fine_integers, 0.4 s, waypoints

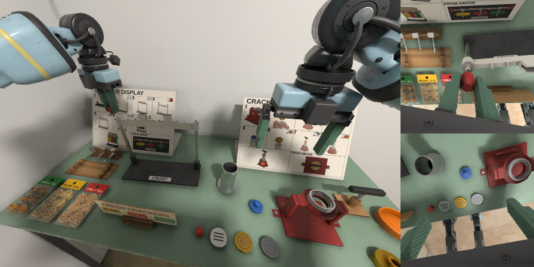R 471 -131 294, 0 0 -100, 0 -100 0, 110. L 593 378 280, -1 0 -100, -25 -97 0, 21. Base. Camera 212 15 492, 80 13 -59, 17 -99 0
47130,-13137,29440,31414,-2,3,11000,59267,37760,27988,31168,-3931,-217,2085,0,0,0

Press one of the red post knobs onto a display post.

47122,-13136,29444,31417,1,1,11000,59927,37615,25463,31236,-3931,-209,0,-2,20,1
